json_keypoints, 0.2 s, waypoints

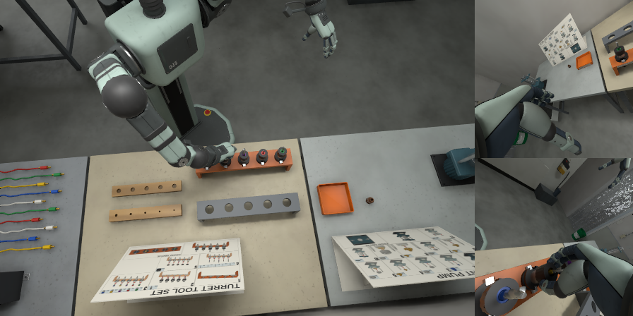R 432 -103 151, -1 0 -100, 16 99 0, 27, tips 11 20 104, 21 59 105, 5 60 105, -8 36 47. L 429 345 354, 0 0 -100, -100 0 0, 81, tips 13 10 103, 18 -89 104, 3 -89 105, -11 -90 102. Base. Camera 711 -310 1087, -24 24 -94, 71 71 0
{"right": {"points": [432.9, -103.2, 271.1, 428.5, -126.0, 151.0, 435.9, -79.5, 151.2], "thumb": [10.7, 19.8, 104.2], "index": [20.8, 58.8, 104.8], "middle": [4.7, 60.2, 105.2], "ring": [-8.2, 35.7, 46.8]}, "left": {"points": [429.5, 345.3, 474.5, 379.0, 345.2, 354.6, 479.6, 345.2, 354.4], "thumb": [12.6, 10.3, 103.3], "index": [17.7, -89.0, 104.3], "middle": [3.4, -89.5, 105.3], "ring": [-10.5, -90.1, 102.1]}, "base": [0.0, 0.0, 0.000]}

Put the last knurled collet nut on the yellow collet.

{"right": {"points": [432.6, -102.6, 270.4, 422.3, -115.4, 150.4, 441.6, -89.4, 150.4], "thumb": [13.7, 32.2, 101.8], "index": [18.8, 52.5, 104.0], "middle": [4.6, 54.7, 103.8], "ring": [-8.2, 35.8, 46.7]}, "left": {"points": [429.7, 345.4, 474.4, 379.2, 345.2, 354.5, 479.8, 345.2, 354.3]}, "base": [0.1, 0.2, 0.000]}
